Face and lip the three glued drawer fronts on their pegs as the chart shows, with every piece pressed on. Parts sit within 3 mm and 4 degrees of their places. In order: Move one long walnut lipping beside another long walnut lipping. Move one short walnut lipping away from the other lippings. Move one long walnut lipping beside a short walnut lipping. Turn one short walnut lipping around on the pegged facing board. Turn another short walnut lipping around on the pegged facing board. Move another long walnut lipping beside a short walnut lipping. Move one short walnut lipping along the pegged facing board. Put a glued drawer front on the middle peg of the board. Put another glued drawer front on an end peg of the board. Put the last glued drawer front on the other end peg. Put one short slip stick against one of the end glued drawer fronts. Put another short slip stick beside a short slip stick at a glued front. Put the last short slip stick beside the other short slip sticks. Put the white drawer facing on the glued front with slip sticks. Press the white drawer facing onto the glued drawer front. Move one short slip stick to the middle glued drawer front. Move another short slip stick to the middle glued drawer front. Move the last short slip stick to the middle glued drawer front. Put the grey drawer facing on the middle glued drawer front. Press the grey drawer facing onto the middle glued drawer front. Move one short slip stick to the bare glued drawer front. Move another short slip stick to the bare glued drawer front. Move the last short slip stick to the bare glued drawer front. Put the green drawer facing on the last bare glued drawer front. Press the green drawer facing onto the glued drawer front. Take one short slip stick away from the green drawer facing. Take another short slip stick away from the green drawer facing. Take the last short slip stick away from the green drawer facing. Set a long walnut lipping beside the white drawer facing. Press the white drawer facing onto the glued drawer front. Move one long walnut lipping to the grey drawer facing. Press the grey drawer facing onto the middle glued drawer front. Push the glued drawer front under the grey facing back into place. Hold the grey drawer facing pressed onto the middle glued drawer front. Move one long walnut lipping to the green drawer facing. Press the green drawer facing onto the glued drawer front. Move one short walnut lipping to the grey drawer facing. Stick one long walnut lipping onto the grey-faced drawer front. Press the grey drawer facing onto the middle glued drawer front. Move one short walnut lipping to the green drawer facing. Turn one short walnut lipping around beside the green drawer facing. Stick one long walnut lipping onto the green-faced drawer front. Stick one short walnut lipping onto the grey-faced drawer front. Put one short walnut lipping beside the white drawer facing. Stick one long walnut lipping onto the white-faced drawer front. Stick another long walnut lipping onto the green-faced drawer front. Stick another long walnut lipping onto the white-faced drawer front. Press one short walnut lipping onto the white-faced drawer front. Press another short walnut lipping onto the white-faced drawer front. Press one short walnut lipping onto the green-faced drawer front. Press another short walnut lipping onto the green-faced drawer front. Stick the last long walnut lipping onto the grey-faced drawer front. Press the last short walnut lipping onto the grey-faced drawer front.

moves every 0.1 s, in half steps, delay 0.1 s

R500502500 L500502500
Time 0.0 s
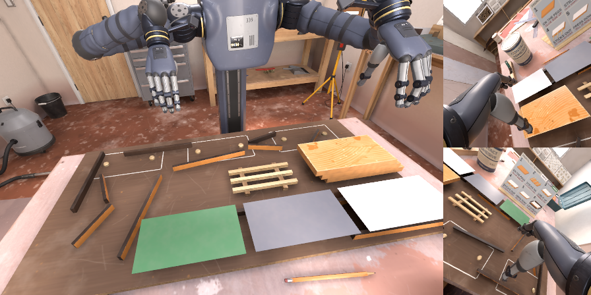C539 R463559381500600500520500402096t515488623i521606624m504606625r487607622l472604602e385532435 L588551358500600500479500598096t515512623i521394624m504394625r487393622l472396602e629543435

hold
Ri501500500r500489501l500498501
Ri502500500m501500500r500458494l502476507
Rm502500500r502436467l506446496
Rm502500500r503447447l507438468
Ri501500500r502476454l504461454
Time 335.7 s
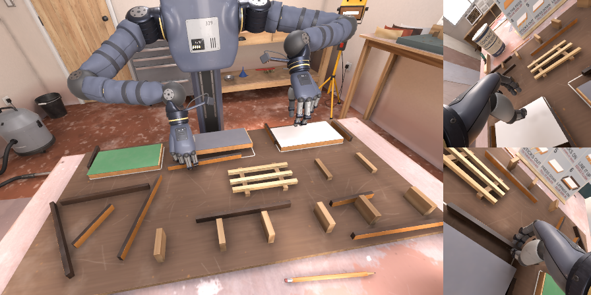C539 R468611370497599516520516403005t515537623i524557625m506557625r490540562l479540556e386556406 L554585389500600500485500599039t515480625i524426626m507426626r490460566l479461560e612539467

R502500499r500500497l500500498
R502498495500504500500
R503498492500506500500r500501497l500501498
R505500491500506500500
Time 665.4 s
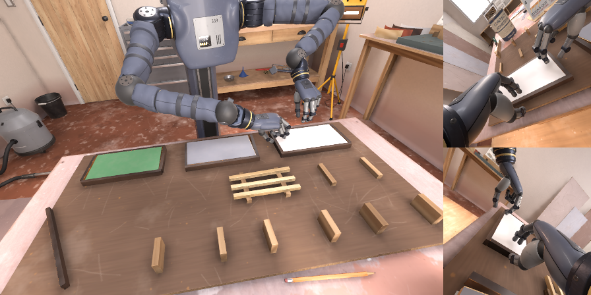C539 R542606392543590506589457513029t515526624i524569625m506569625r490540566l479539560e424560400 L572603418503600491471510595031t515476624i524430625m506430625r490460566l478461560e615530503

L527498482513466505500
L526498485512466505500
L526498485510464506500
L528500484511464508500e492488470
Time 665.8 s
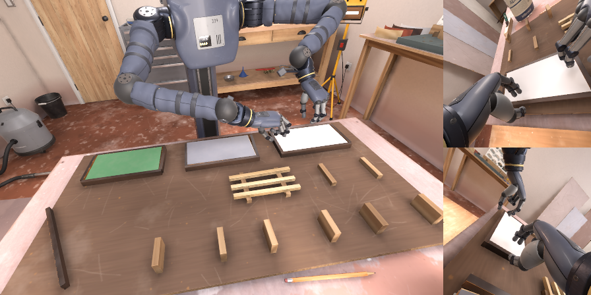C539 R542605392543590506589457513031t514524624i524569625m506569625r490540566l479539560e424559400 L577602415500600500447500585031t515476624i524430625m506430625r490460566l478461560e613528496

L530502483511464508500
R500502500 L528502484511466508500
L528502484509466509500
L529502486507466510500
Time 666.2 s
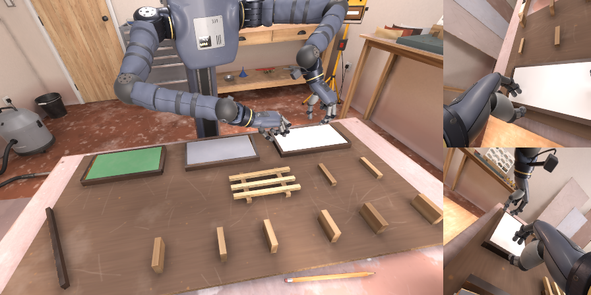C539 R542605392543590506589457513031t514524624i524569625m506569625r490540566l479539560e424559400 L583601411492599507427489567031t515476624i524430625m506430625r490460566l478461560e611527490

L529502486508466512500
L529504486508464512500
L529504486505464511500
L529504486505466511500e493494481
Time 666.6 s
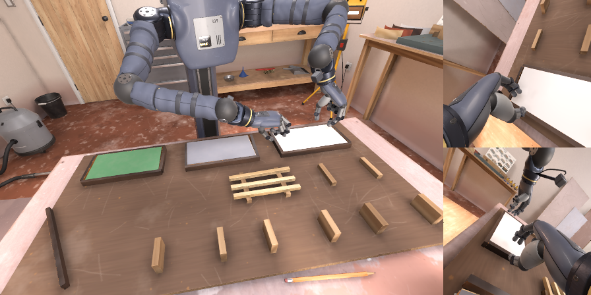C539 R542605393543590506589457513031t514524624i524569625m506569625r490540566l479539560e424559400 L589602408481598509413479544031t515476624i524430625m506430625r490460566l478461560e610528486

L529504486504466513500
L529506486503464512500
L528508489503464512500
L529508486502466513500
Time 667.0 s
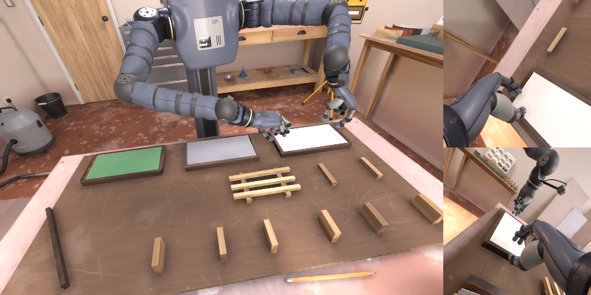C539 R542605393543590506589457513031t514524624i524569625m506569625r490540566l479539560e424559400 L595602405470595506407469519031t515476624i524430625m506430625r490460566l478461560e608528482

L528508489500466513500
L526508490500468513500
L521510492500474509500
L514514493501482506500
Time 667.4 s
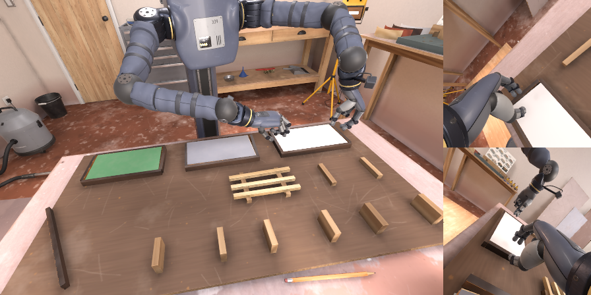C539 R542605392543590506589457513031t514524624i524569625m506569625r490540566l479539560e424559400 L601603402460592498409460495031t515476624i524430625m506430625r490460566l478461560e607531480

L507512496499490503500
L504506498
hold
L501502502500500500500
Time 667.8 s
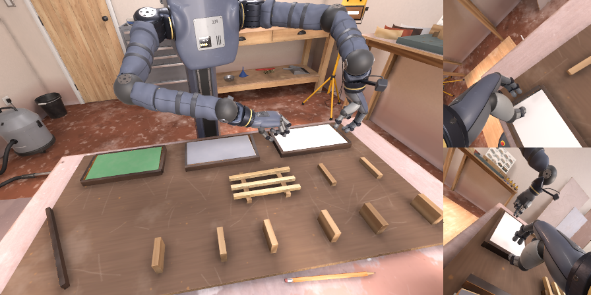C539 R542605392543590506589457513031t514524624i524569625m506569625r490540566l479539560e424559400 L602605401458590494411457487031t515476624i524430625m506430625r490460566l478461560e607532480

hold
L500502500
L500504500
L500518500
L497532499
L493528499
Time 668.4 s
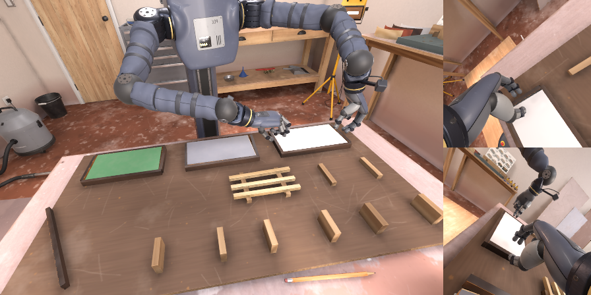C539 R542605393543590506589457513031t514524624i524569625m506569625r490540566l479539560e424559400 L603606401458590494411457487031t515476624i524430625m506430625r490460566l478461560e607533479

L490514498
L486504498
L484502499
hold
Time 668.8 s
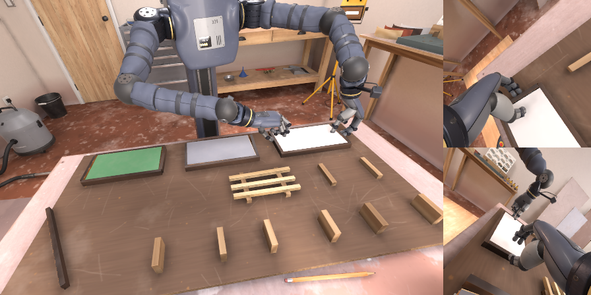C539 R542605393543590506589457513031t514524624i524569625m506569625r490540566l479539560e424559400 L600610401458590494411457487031t515476624i524430625m506430625r490460566l478461560e606534478

hold
hold
L495502498
L493502499i500502500
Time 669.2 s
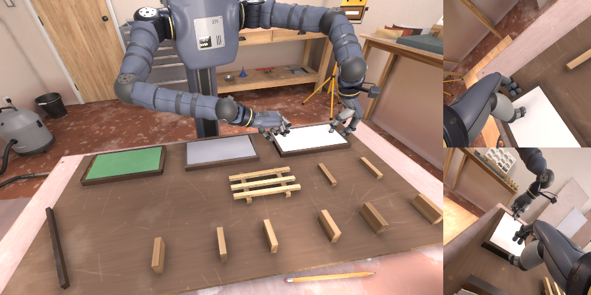C539 R542605393543590506589457513031t514524624i524569625m506569625r490540566l479539560e424559400 L599610401458590494411457487032t515476624i524429625m506429625r490460566l478461560e606534478

L493504499m500502500
hold
hold
R488500499 L504500500i500504500m500503500e501490502
R480498496 L514498502
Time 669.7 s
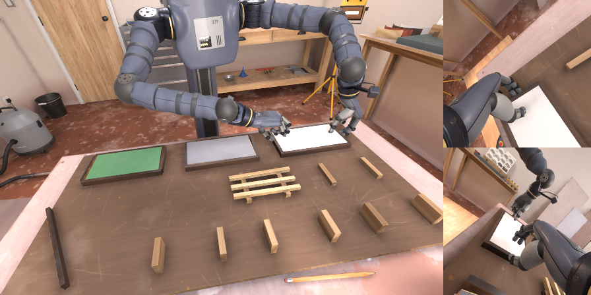C539 R542605393543590506589457513031t514524624i524569625m506569625r490540566l479539560e424559400 L599610401458591494410458487033t515476624i524429626m507429625r490460566l478461560e606534478

R483500497499500503500 L517498503500500496500m499503500
R491506500500500509500 L514500502500500491500i500500499m499500500
R496508500499500512500 L513500500501500488500i500498500m500499500
R497510499497500512500 L512500501503500488500
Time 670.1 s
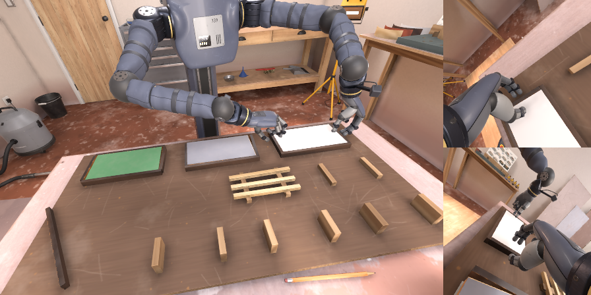C539 R538605392539592506591461513031t514524624i524569625m506569625r490540566l479539560e422557399 L602609401462592494409461487029t515476624i524432625m506431625r490460566l478461560e606533478

R497510499498500514500 L509498500503500488500
R497510499498500514500 L507498501502500486500
R498508501498500514500 L508500503502500486500
R498508501497500512500e513470489 L510502502501500488500
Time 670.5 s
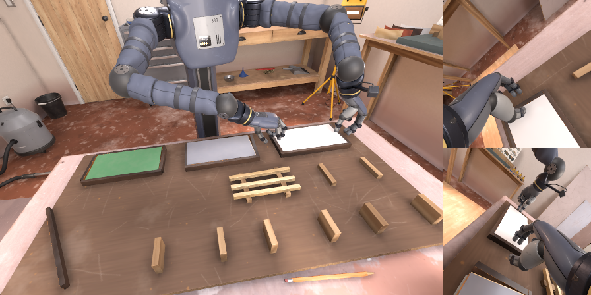C539 R537607392529595504595470513031t514524624i524569625m506569625r490540566l479539560e424552397 L605609402471596496405471486031t515476624i524430626m506430625r490460566l478461560e605532477

R497510499499500512500e514474491 L509502500501500488500
R499510498498500510500 L504502500502500490500
R499510498499500507500 L503506501501500493500
R498512501 L503510501501500497500
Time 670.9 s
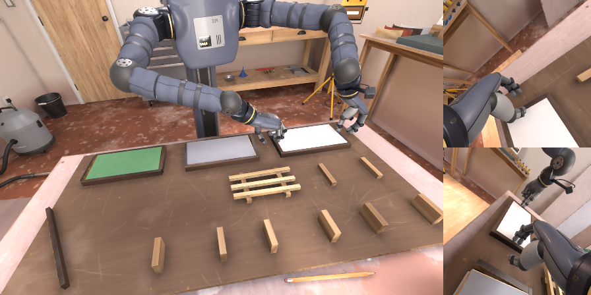C539 R537608392522598503597478514031t514524624i524569625m506569625r490540566l479539560e427547396 L607609402479598497403478486031t515476624i524430626m506430625r490460566l478461560e605532476

R498508501 L503510501
R496506500 L504508500
R495506498 L507508501t501499500
R495506498 L507506501
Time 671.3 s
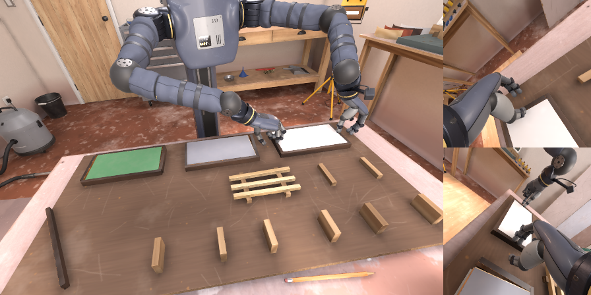C539 R536609392521598503597479514031t514524624i524569625m506570625r490540566l479539560e428548396 L607609402479598497403479486033t514478624i524430626m506430625r490460566l478461560e605532476

Rm501499500 L505506502
R497506499 Lt501496500
hold
hold
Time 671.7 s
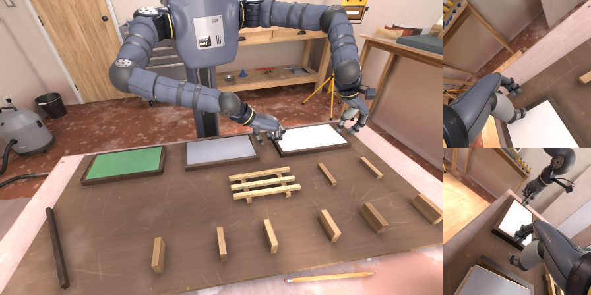C539 R535609392521598503597479514031t514524624i524569625m507571625r490540566l479539560e427548396 L608609402479598497403479486033t515479625i524430626m506430625r490460566l478461560e605532476

Lt501495499
Lt501495499
Rm500498500
Lt501495499
R500504500m499497501
R500498500 L503500501
R500488500 L503490501
R502476499499500503500 L499476498500504500500t500499500e504480503
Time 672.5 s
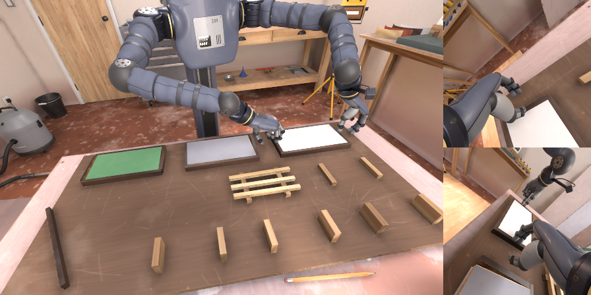C539 R535609392521598503597479514030t514524624i524569625m506569626r490540566l479539560e426547396 L608609402479598497403479486028t516473624i524430626m506430625r490460566l478461560e605532476

R497466499499500507500m500501499 L493468495500508500500t499503501e502476499
R468472498498500514500 L485476487500518500500
R436482491498500519500 L477490480500528500500
R413488487498500519500e445458498 L470498475500534500500
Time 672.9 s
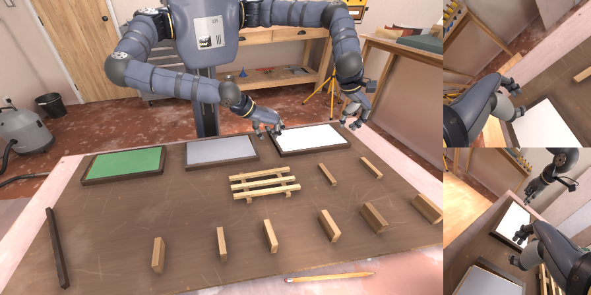C539 R532603391515599502598484514030t514524624i524569625m506569625r490540566l479539560e425541395 L607603401479598499402479493029t515475624i524430626m506430625r490460566l478461560e605529476

R402486486498500519500e436456502 L467498474500536500500t500501500
R397488486498500519500e430460507 L469498473500536500500
R397492486499498521500 L470498475500536500500
R397496486497498521500 L470500475500536500500
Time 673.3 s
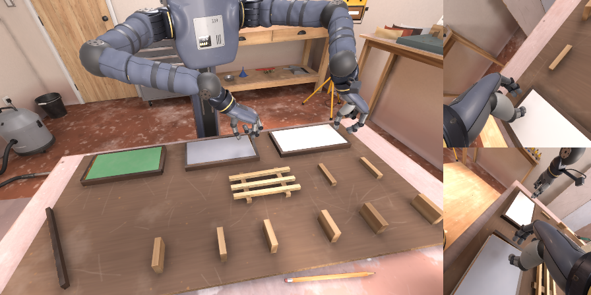C539 R511600388502600500599498514031t514524624i524569625m506569625r490540566l479539560e411533395 L600602395480598504404479519031t515476625i524430626m506430625r490460566l478461560e604528474

R399498485497500521500 L469502473498538501500
R397502486499500521500 L469504473498538501500e494492492
R397502486499500521500 L470504475500536500500
R397506486496500520500 L470504475500536500500
